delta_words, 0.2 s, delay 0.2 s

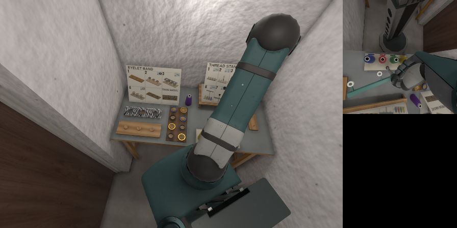R 334 764 463, 43 80 42, -57 60 -56, 15, tips 15 31 124, 21 62 126, 4 60 126. Base. Camera 1073, 0 86 52, 100 0 0

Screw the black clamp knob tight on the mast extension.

R away 3 cw 19 close 15t501507499i500495498m500499498 B500500500
